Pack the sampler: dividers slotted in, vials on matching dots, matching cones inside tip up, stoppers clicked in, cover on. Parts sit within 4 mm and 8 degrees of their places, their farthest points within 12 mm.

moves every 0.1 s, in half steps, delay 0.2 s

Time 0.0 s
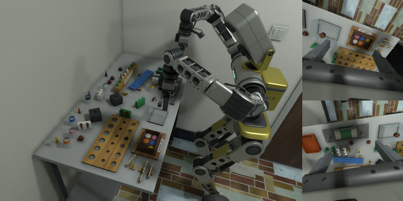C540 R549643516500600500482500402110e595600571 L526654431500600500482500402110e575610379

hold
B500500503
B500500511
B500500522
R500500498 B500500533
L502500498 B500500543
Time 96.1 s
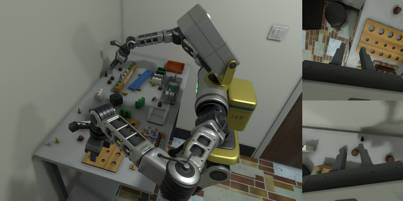C540 R445688552442581497496500600032e548629554 L459671369480598504521500598037e524622319

R495514509
R498504502
R500500500
hold
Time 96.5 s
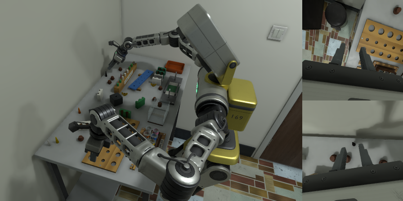C540 R442692558442581501502501600032e544632552 L459671369480598504521500598037e524622319

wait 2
R480506499500500502484
R461516498
R461528498
R476534500
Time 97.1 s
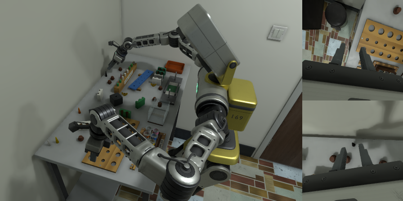C540 R440693558441581501502500600020e543633551 L459670369480598504521500598037e524622319

R490532502
R496524501
R498512500
hold
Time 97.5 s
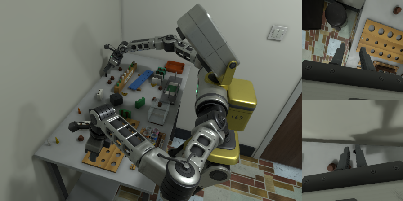C540 R434699558441581501502500600016e536638546 L459671369480598504521500598037e524622319

hold
hold
R502500500500502500497
hold
R500500500500500500497
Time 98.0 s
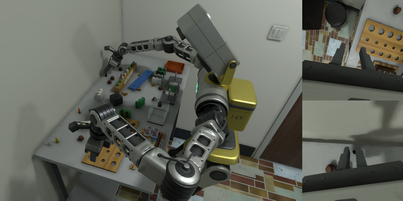C540 R434701558441581501502500600016e536639546 L459671369480598504521500598037e524622319

hold
R500500500500500500497
R500500500
R500500500500500500497
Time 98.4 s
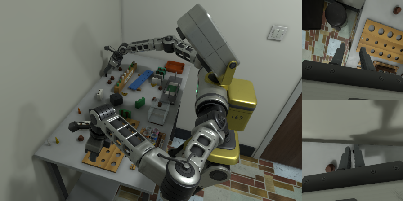C540 R434701558441581501502500600010e536639546 L459671369480598504521500598037e524622319

hold
hold
hold
R500474498500498500500
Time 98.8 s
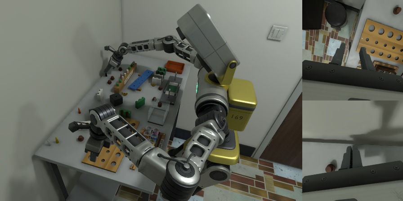C540 R434701558441581501502500600003e536639546 L459671369480598504521500598037e524622319

R503446491500494500509
R512426474500490500500
R523424454500488498500e532448519
R534434425500486498509e536446520
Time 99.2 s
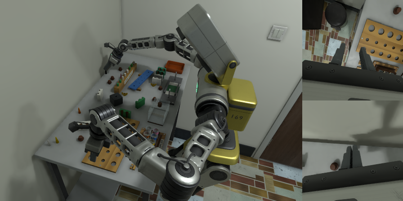C540 R435693556441581499499500600003e537636547 L459671369480598504521500598037e524622319

R545452403500484500500e540448520
R549470393500484500500e537460516
R553484388500484500500
R552494386500484498500
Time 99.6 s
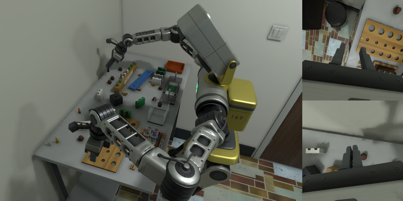C540 R443680539441580494489500599004e545625551 L459670369480598504521500598037e524622319

R552498384500484498500
R552500384500482498500
R552500384498482500500e496478490
R552498384498484500500
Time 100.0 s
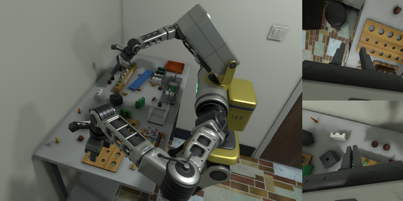C540 R454679514443581487477499597004e549620553 L459671369480598504521500598037e524622319

R552498386500484500500
R552498386500482500500
R552500386500484498500
R552498386500484498500e461478460
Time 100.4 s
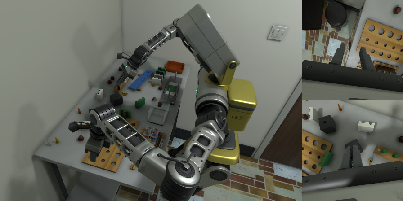C540 R466678489444581480465499594004e547615550 L459671369480598504521500598037e524622319

R552498386500484500500e458476454
R552498386498484500500e455480447
R552500386498484500500e451484439
R552498386500482500500e452486431
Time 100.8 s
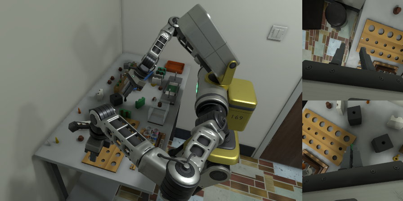C540 R477678464447581473454499589004e539611541 L459670369480598504521500598037e524622319

R552498386500482500500e453488425
R552498386500484498500e454490416
R550498386500484498500e459492411
R549498391498484500500e467496410
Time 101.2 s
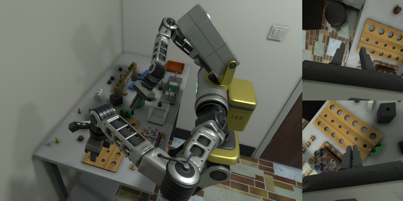C540 R489678439451581467443500582004e528607526 L459671369480598504521500598037e524622319

R546500399498486500500e474498415
R539504417500488500500
R532510434500490500500
R519518458498492500500
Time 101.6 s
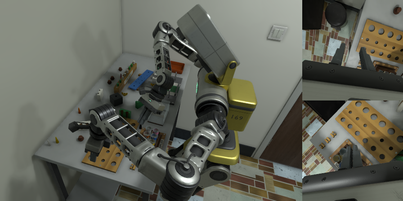C540 R499677416456581461434500576004e520606507 L459670369480598504521500598037e524622319

R509522478
R503516493500498500500
hold
hold
